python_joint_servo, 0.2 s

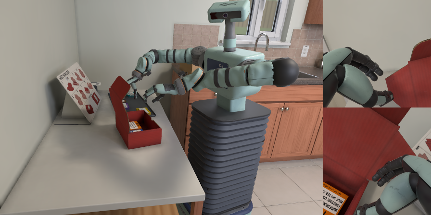R joints 74 60 -63 111 73 -75 103, 557 -127 959, 3 28 -96, 100 -6 2, 47, tips 13 6 105, 18 65 105, 3 66 105. L joints 90 85 -85 126 35 -46 136, 556 189 1056, 41 -52 -75, -91 -22 -35, 30, tips 13 -18 104, 17 -61 105, 3 -61 105. Torso joints 229. Base. Camera 860 998 1359, -38 -85 -36, -92 39 5
right.servo_j([1.291, 1.053, -1.092, 1.930, 1.270, -1.317, 1.789])
right.gripper.move(0.047)
right.move_thumb(0.013, 0.006, 0.105)
right.move_index(0.018, 0.065, 0.105)
right.move_middle(0.003, 0.066, 0.105)
left.servo_j([1.573, 1.490, -1.490, 2.195, 0.606, -0.803, 2.366])
left.gripper.move(0.030)
left.move_thumb(0.013, -0.018, 0.104)
left.move_index(0.017, -0.061, 0.105)
left.move_middle(0.003, -0.061, 0.105)
torso.move(0.229)
base.move(0.000, 0.000, 0.000)

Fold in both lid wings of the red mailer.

right.servo_j([1.202, 1.210, -0.990, 1.949, 1.330, -1.106, 1.679])
right.gripper.move(0.040)
right.move_thumb(0.013, 0.010, 0.104)
right.move_index(0.018, 0.061, 0.105)
right.move_middle(0.003, 0.061, 0.105)
left.servo_j([1.579, 1.471, -1.513, 2.089, 0.662, -0.651, 2.281])
left.move_thumb(0.013, -0.019, 0.104)
left.move_index(0.018, -0.061, 0.105)
